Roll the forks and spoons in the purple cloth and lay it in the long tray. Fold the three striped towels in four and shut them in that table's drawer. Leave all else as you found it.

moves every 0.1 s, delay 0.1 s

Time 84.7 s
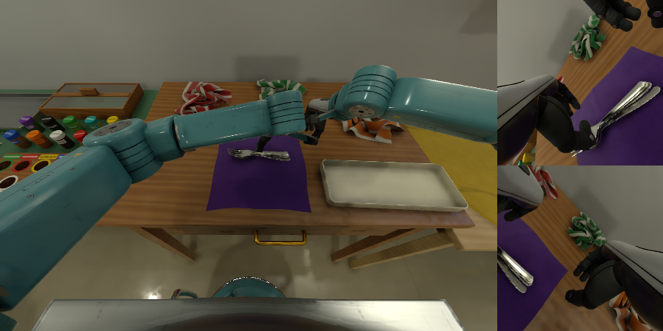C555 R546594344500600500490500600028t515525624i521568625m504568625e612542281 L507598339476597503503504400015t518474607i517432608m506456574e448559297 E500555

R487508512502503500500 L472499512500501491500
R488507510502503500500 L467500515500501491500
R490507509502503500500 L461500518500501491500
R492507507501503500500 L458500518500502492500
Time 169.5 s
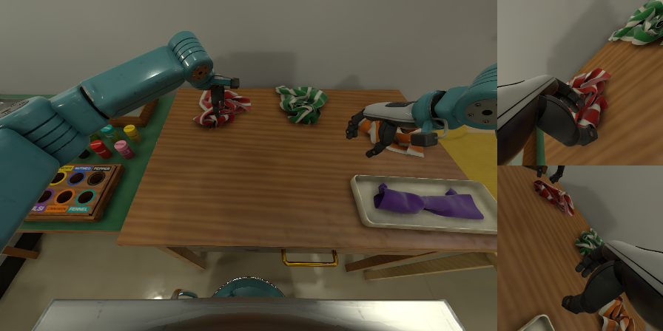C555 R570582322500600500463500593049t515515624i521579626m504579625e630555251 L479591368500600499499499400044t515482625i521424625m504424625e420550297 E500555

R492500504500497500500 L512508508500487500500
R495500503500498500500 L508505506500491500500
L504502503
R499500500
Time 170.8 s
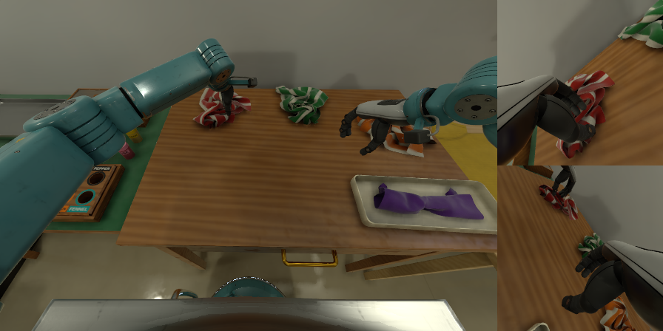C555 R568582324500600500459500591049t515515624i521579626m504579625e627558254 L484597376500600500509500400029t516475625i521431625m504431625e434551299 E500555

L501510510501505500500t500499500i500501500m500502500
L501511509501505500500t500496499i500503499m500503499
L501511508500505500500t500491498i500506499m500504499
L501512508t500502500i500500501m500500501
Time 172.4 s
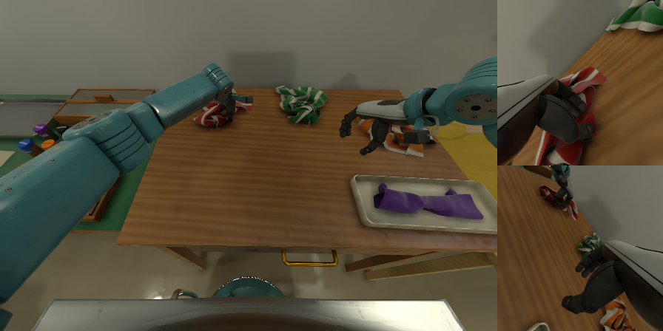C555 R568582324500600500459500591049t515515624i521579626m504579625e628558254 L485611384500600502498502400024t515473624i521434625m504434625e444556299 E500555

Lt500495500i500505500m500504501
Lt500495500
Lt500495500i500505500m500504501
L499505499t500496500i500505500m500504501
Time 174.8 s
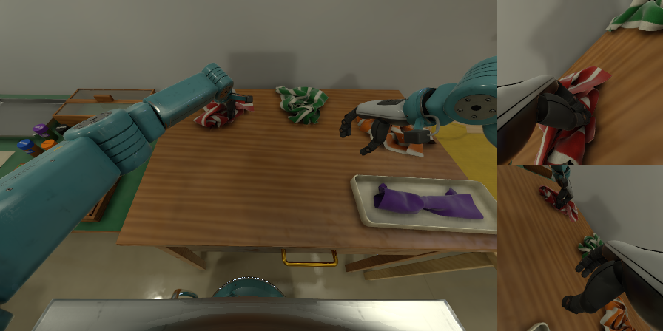C555 R568582324500600500459500591049t515515624i521579626m504579625e628558254 L485612384500600502498502400000t514455624i522451625m505453624e444556299 E500555

hold
hold
Lt506472486
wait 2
L500500499
L500496498m502507496
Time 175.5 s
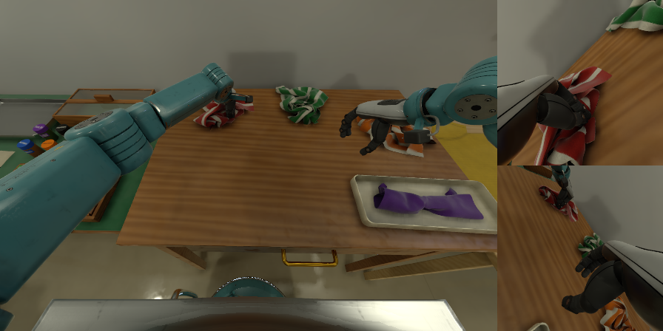C555 R568582324500600500459500591049t515515624i521579626m504579625e628558254 L485612385500600502498502400000t513453623i522451625m503453624e444556299 E500555

L500489497
L499483496e487492502
L499482495502502500500e483492502
L499483494503503500500
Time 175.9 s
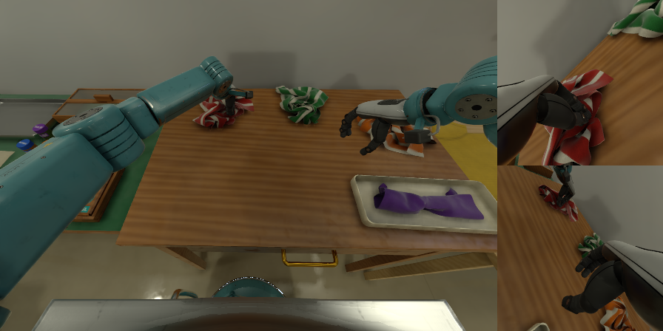C555 R568582324500600500459500591049t515515624i521579626m504579625e627557254 L485606383500600502498502400000t514453623i522451625m504453624e441554299 E500555

L499483493503503499500
L499483492503503499500t502504501i499499500m500497501
L498484491503503500500
L498485491503503500500t501499499i499503498m500498500
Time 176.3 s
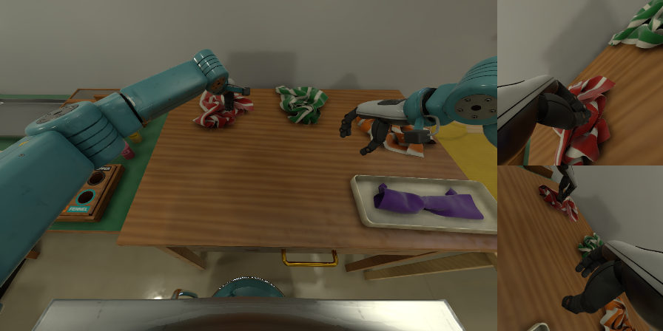C555 R568582324500600500459500591049t515515624i521579626m504579625e628557254 L484599380501600507494507400000t514455624i522448626m504452624e433553299 E500555

L498488492502503500500t501491496i499508496m500501499
L499492495502502500500t501493497i500507498m499500500
L500497497t500499499i500503499m499499501
L500500499m499498501
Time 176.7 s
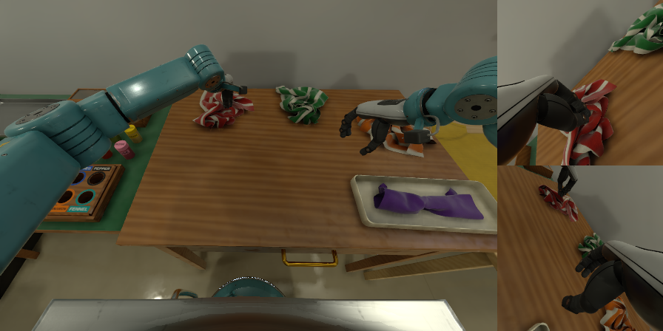C555 R568582324500600500459500591049t515515624i521579626m504579625e628557254 L484595377501599511490511401000t514454623i522448626m504451624e427552298 E500555

Lt500501500i499502499m500498501
Lt500499499
hold
Li500503499
L500500498499499500500t500502500i500501500m499497501
L500501496498498500500t500511501i500491501m499490501
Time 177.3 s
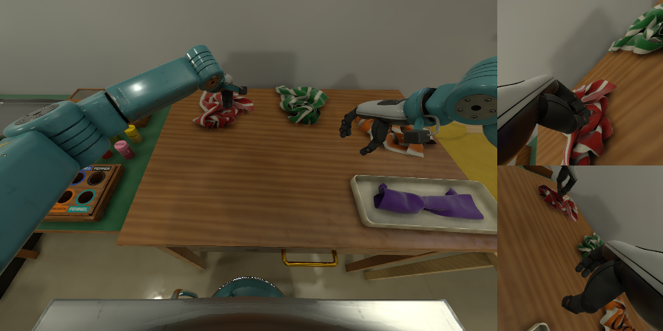C555 R568582324500600500459500591049t515515624i521579626m504579625e627557254 L484595377501599511490511401000t514456623i522448626m504451625e427552298 E500555

L500502492496497500500t500521501i501483501m499479503
L500503488494495500500t500522501i500480500m500480501
L500502488494495500500t500515500m501487499
L500502491496496501500t500506500
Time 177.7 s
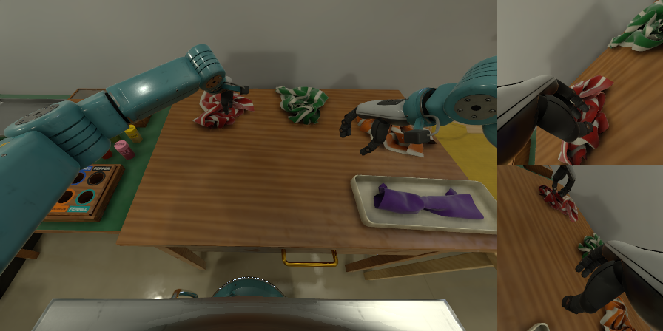C555 R568582324500600500459500591049t515515624i521579626m504579625e628557254 L484596374501600505495505400026t514473624i523433627m502432627e427552298 E500555

L500501495497498501500i499498499
L501501498499499500500t501500500
L500500500
Lt501499501i500501500m501500500
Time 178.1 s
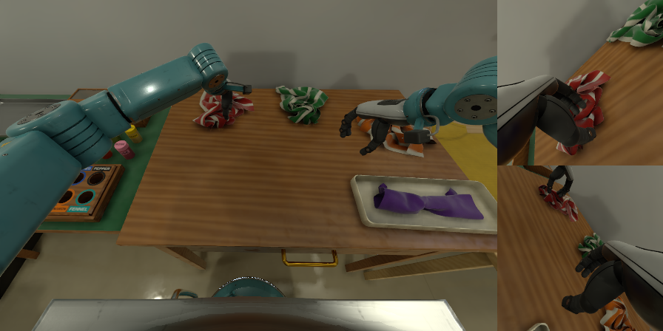C555 R568582324500600500459500591049t515515624i521579626m504579625e627557254 L484596371500600501499501400038t514480624i522427626m503427625e428552298 E500555

hold
hold
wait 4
L500502503500501500500t500495500i500506500m500505500
L501504507501502500500
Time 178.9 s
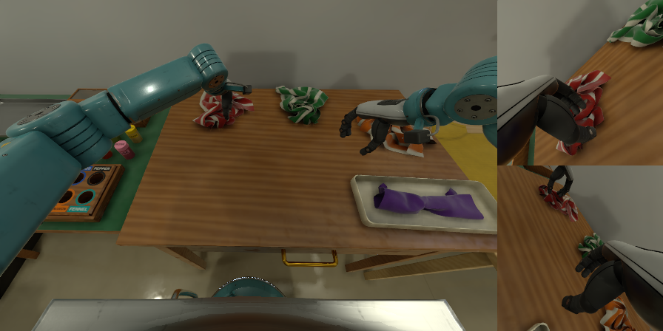C555 R568582324500600500459500591049t515515624i521579626m504579625e627557254 L484596371500600501499501400036t515479625i522428626m504427625e427552298 E500555

L502506511501503500500t500498500i500502500m500502500
L502508513502503500500t500493498i499504499m500502499
L501510513503504500500t500499500i500501500m500502500
L500512511503504500500
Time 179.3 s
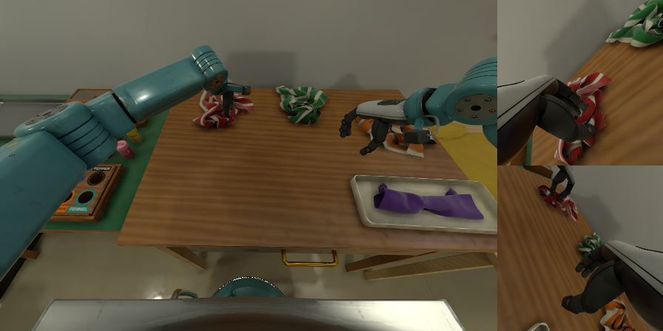C555 R568582324500600500459500591049t515515624i521579626m504579625e627557254 L484599375500600503495503400027t515474624i521433625m504431625e430553298 E500555

L500512509502504499500
L501513507502504499500
L501514505
L500515503501501500500
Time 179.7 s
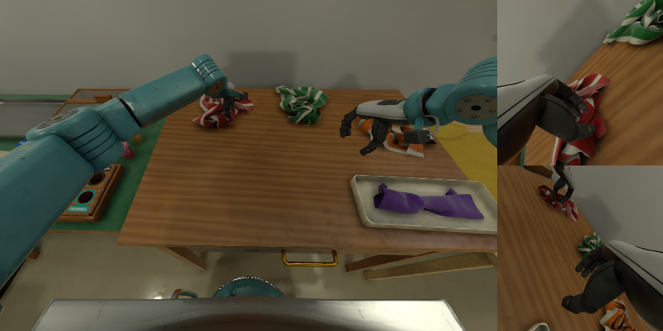C555 R568582324500600500459500591049t515515624i521579626m504579625e628557254 L484604379501600506489506401025t515474625i521434626m504433625e432555298 E500555

L500515501
L500516500e502504499
L500513500
L500507500
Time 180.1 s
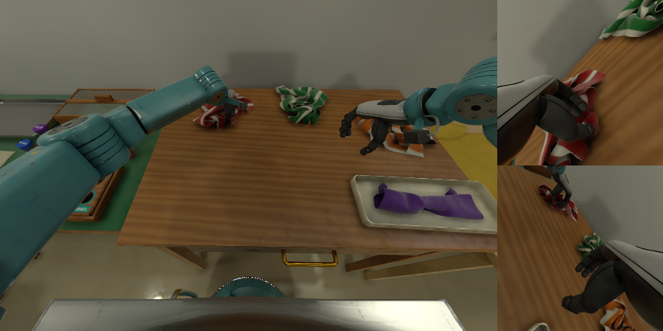C555 R568582324500600500459500591049t515515624i521579626m504579625e628558254 L485610380501600506488506401025t515474625i521434626m504433625e433558297 E500555

L500504500
hold
Lm500499500
Lt500499499
Lt500496500i500503500m500502500
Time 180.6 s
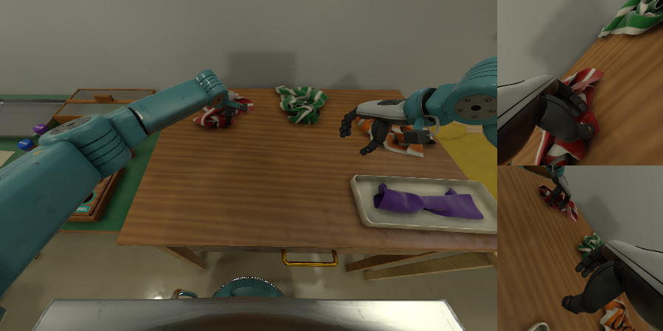C555 R568582324500600500459500591049t515515624i521579626m504579625e627558254 L485611381501600507488507401025t515474625i521434626m504434625e434558298 E500555

L500504501t500494500i500506500m500504500
L500504502t500495500m500504500
L500504502t500495500i500506500m500505500
L500504502t500495500i500506500m500504500
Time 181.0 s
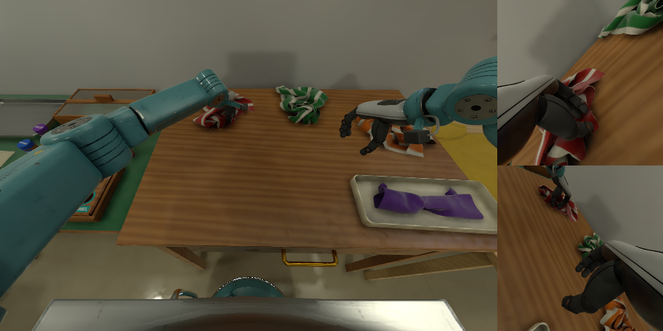C555 R568582324500600500459500591049t515515624i521579626m504579625e627558254 L485611381501600507488507401016t515469624i521439626m504437625e434558298 E500555

L500504503499500501500t500495500i500506500m500504500
L500504503t500495500i500507500m500504501
L500504502t500495500i500507500m500504501
L500504502499500500500t500495500i500507499m500504501
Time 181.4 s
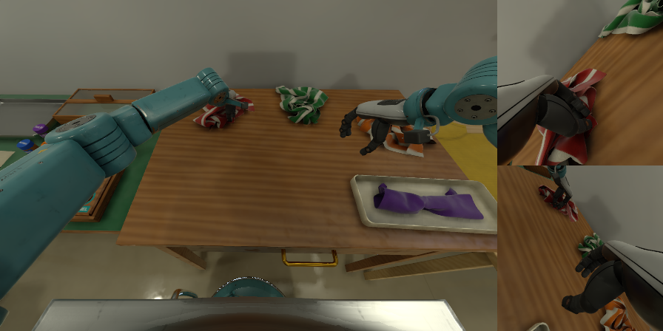C555 R568582324500600500459500591049t515515624i521579626m504579625e627558254 L485611382500600506488506401005t515464625i522446626m504443625e436557298 E500555

L500504502t500493500i500507498m500505500
Lm500505500
L499504501t501496499m500505500
Li499503499m500505500
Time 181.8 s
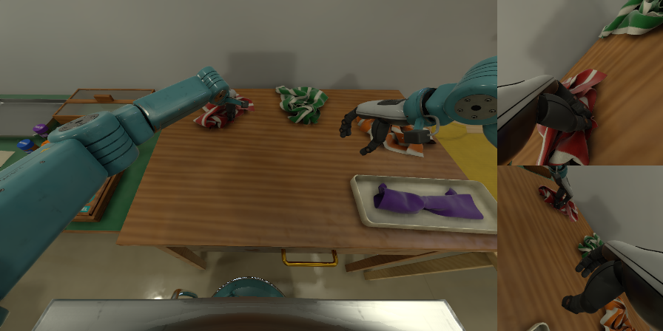C555 R568582324500600500459500591049t515515624i521579626m504579625e627558254 L485611383501600506488506401000t514463626i522450626m504448626e438557298 E500555

Lt502489497i498507498m500501499
Lt503477492i497513494m500504497
Lt504467486i497520490m500507495
Lt506465484i498523489m501509495
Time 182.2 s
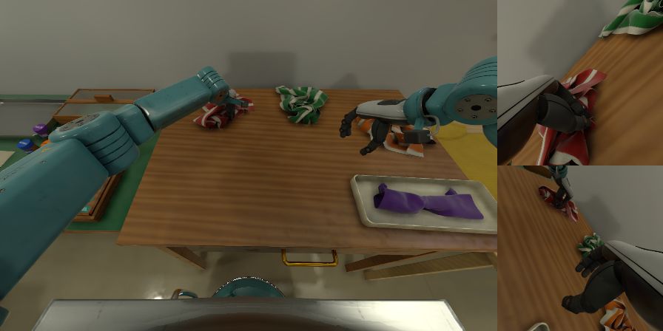C555 R568582324500600500459500591049t515515624i521579626m504579625e627558254 L485611383501600506488506401000t512462625i518450625m504450625e438557298 E500555

hold
Lm501509495
hold
Li497515492
L500501499
L500498499
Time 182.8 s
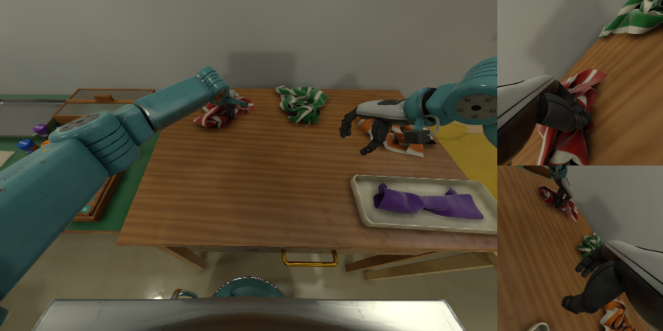C555 R568582324500600500459500591049t515515624i521579626m504579625e627558254 L485611383500600506488506401000t512457624i521457623m505449625e438557298 E500555

L499493500
L499487499
L500485498
L500486497500499500500
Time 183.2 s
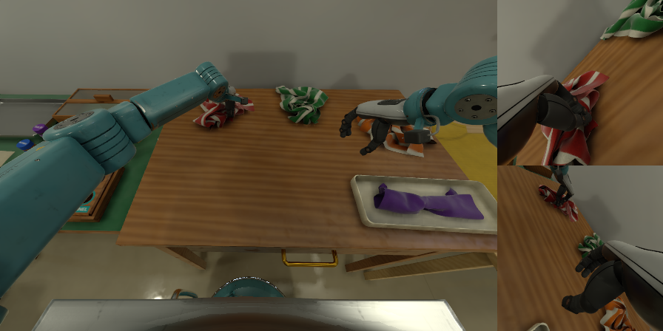C555 R568582324500600500459500591049t515515624i521579626m504579625e628557254 L485608383500600505488505401000t512456624i521458623m505448625e437556298 E500555

L499487496
L498487494501499500500
L498488492
L499488490
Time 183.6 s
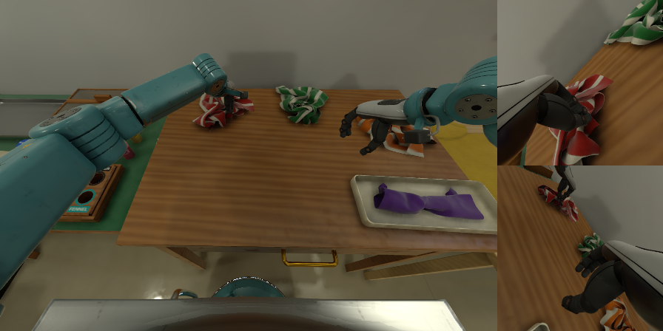C555 R568582324500600500459500591049t515515624i521579626m504579625e628557254 L484602381500600506490506401000t512456624i521457623m505448625e433554298 E500555

L499491492
L499494494500499500500
L499497497
hold
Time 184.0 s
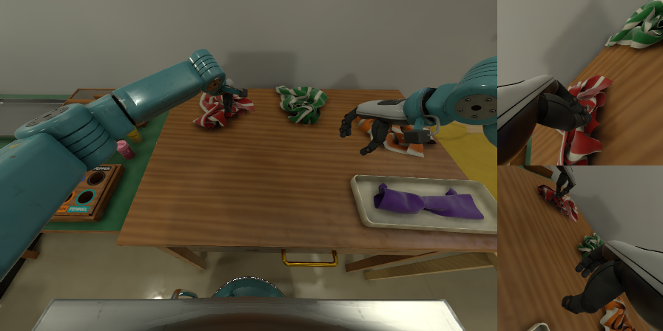C555 R568582324500600500459500591049t515515624i521579626m504579625e628557254 L484599377500600507490507401000t512456624i521457623m505448625e429553298 E500555

hold
R499500499500498500500 L499492498501502500500
R499499498500496500500 L498483495503503499500e486493499
R498498497500494500500 L496473492504504499500e480489498
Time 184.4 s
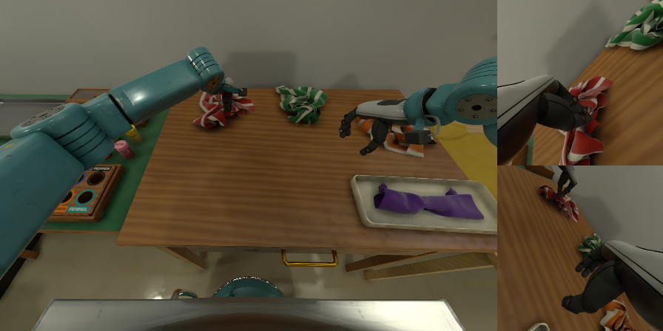C555 R567582323500600500457500590049t515515624i521579626m504579625e627557254 L484596377501600508489508401000t512456624i521457623m505448625e428553298 E500555

R497498497500493500500 L495468490505504499500e478489497
R496498497500493500500 L495465488506505499500e477489496
R496498497500493500500 L495465487506506499500t507472486
R496498496501492501500 L495465486505506499500
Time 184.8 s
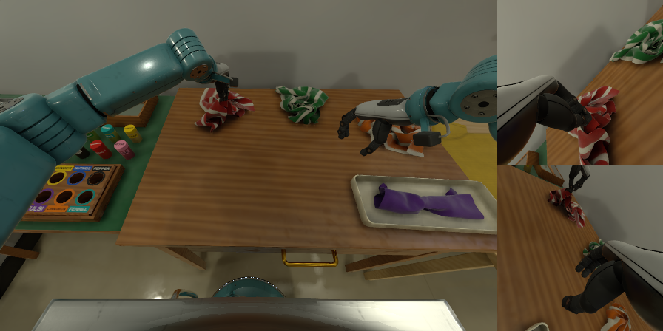C555 R566581322500600500449500586049t515515624i521579626m504579625e628557254 L482583372503599516482516403000t512456624i521457623m505448625e419549297 E500555

R496499495501492502500 L495465486505506499500
R496499495502492502500 L496467484505506499500
R495498495503492503500 L496467483505507498500
R495499494504492504500 L495468481505507498500
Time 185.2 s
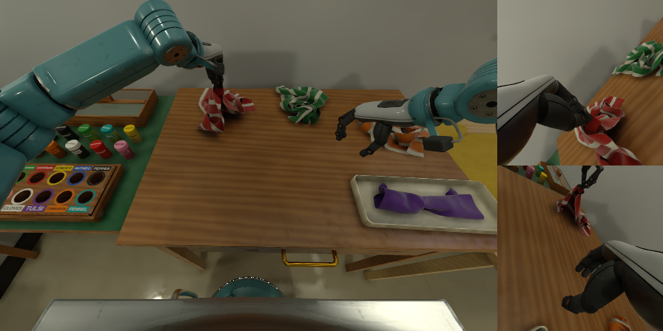C555 R564581320498600503439496579049t515515624i521579626m504579625e629556252 L480568366507597523474524406000t512455624i521457623m505447626e411544294 E500555

R495499494504492504500 L495468479505507498500e480488491
R495499494504492504500 L496468479505507498500e482487491
R495499494504492504500 L497468479505507498500
R495499494504492504500 L498468480504507498500
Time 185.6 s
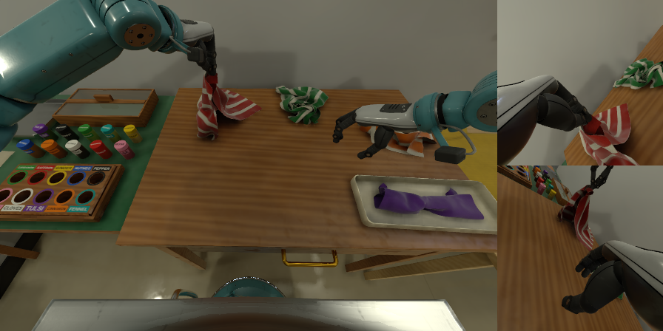C555 R562580318491599508430488571049t515515624i521579626m504579625e631555248 L478555358512595530466532412000t512455624i521457623m505447626e402540291 E500555

R495499493504492504500 L498467481504507499500
R495499493504492504500 L499467481504507498500
R495499493504492505500 L499467482504507498500
R495499493504492506500 L499467482503507498500
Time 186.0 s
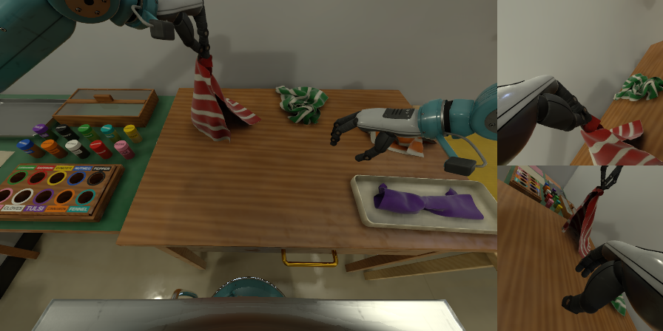C555 R559580315484598513424480561049t515515624i521579626m504579625e632553244 L478540350518592535458539418000t512454623i521457623m505447626e397536288 E500555

R495498494504492506500 L499466483503507498500
R494499493503492506500 L499466483503507498500e493485494
R494499493503492505500 L499468484503507498500e493486494
R495499495503493504500 L499475488503505498500
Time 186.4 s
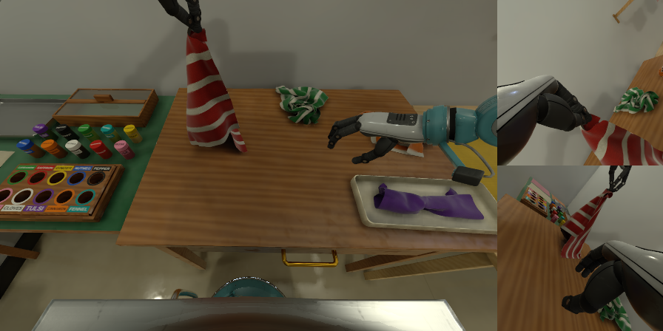C555 R557579313474595516419470551049t515515624i521579626m504579625e634551240 L478526343524590537451544425000t512454623i521457623m505447626e394530285 E500555

R497499497502496503500 L500483492502504499500
R499500498501498502500 L500491496
hold
R500500500
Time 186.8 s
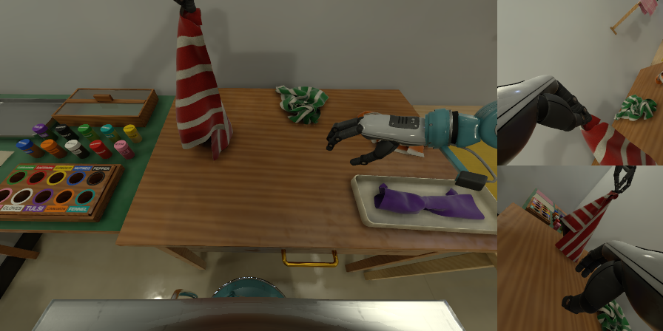C555 R555578311470594517418465545049t515515624i521579626m504579625e634551239 L478520339527588538448547428000t512454623i521457623m505447626e393527284 E500555

hold
E500499
E500486
E500465
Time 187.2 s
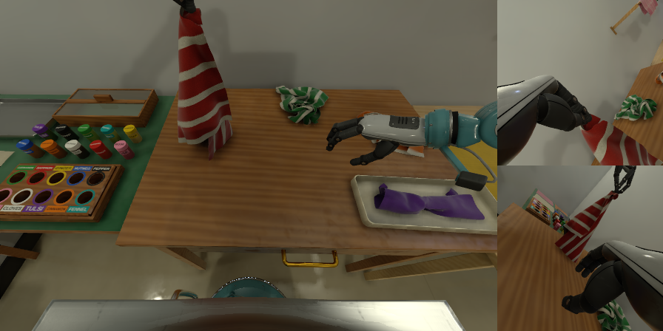C555 R555579311470594517418466545049t515515624i521579626m504579625e634551238 L478520339527588538448547428000t512454623i521457623m505447626e393527284 E500555

E500448
E500451
hold
hold
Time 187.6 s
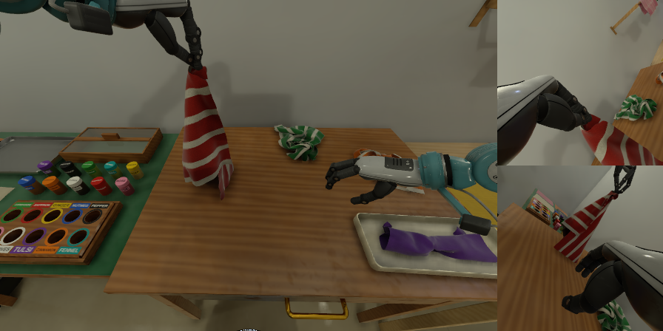C544 R555583308470594517418466545049t515515624i521579626m504579625e634556236 L478524337527588538448547428000t512454623i521457623m505447626e393532281 E500544

hold
hold
hold
hold
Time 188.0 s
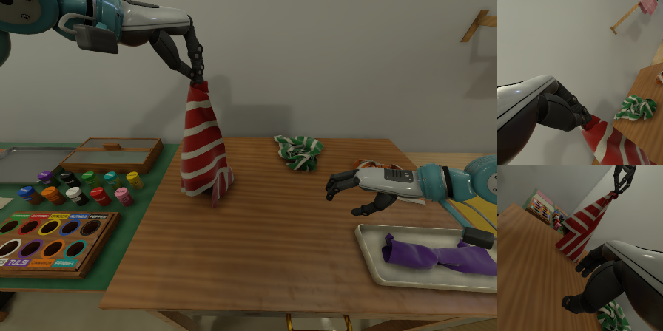C542 R555584308470594517418466545049t515515624i521579626m504579625e634556235 L478525336527588538448547428000t512454623i521457623m505447626e393532281 E500542

hold
hold
hold
hold
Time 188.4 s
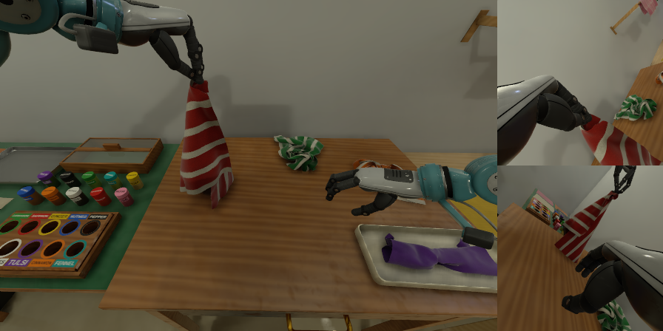C542 R555584308470594517418466545049t515515624i521579626m504579625e634556235 L478525336527588538448547428000t512454623i521457623m505447626e393532281 E500542

hold
hold
hold
hold
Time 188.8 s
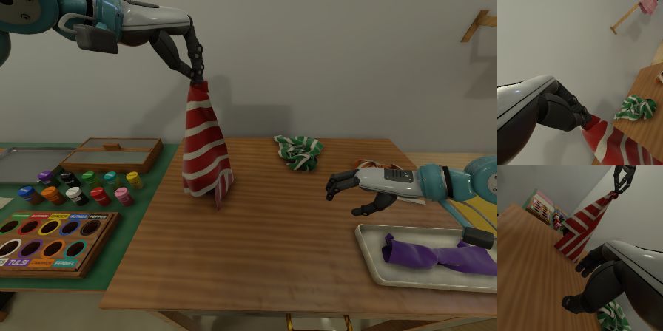C542 R555584308470594517418466545049t515515624i521579626m504579625e634556235 L478525336527588538448547428000t512454623i521457623m505447626e393532281 E500542

hold
hold
hold
hold
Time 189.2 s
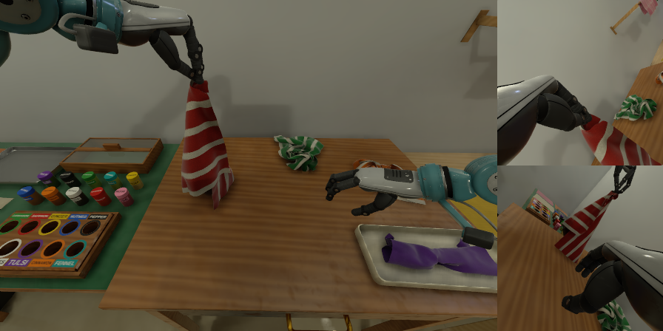C542 R555584308470594517418466545049t515515624i521579626m504579625e634556235 L478525336527588538448547428000t512454623i521457623m505447626e393532281 E500542

hold
hold
hold
hold
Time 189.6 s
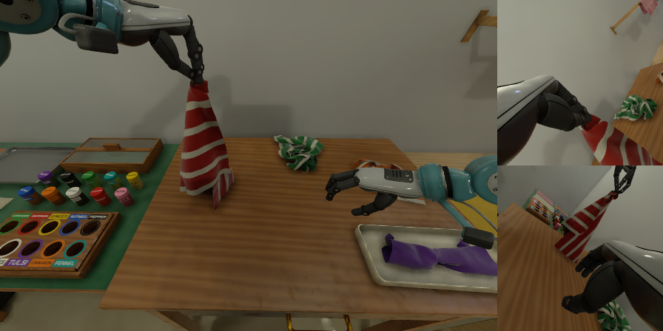C542 R555584308470594517418466545049t515515624i521579626m504579625e634556235 L478525336527588538448547428000t512454623i521457623m505447626e393532281 E500542

hold
hold
hold
hold
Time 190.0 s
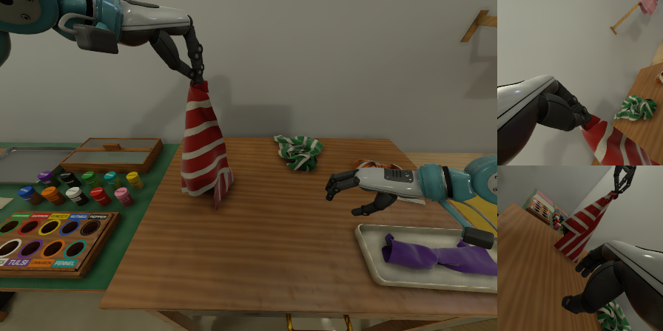C542 R555584308470594517418466545049t515515624i521579626m504579625e634556235 L478525336527588538448547428000t512454623i521457623m505447626e393532281 E500542

hold
hold
hold
hold
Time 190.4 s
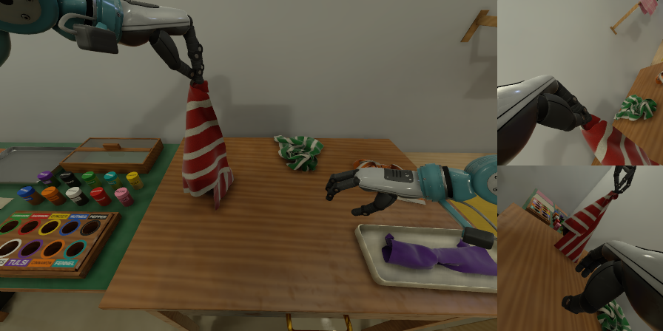C542 R555584308470594517418466545049t515515624i521579626m504579625e634556235 L478525336527588538448547428000t512454623i521457623m505447626e393532281 E500542

hold
hold
hold
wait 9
R499501500498502501500 L501497500500499500500
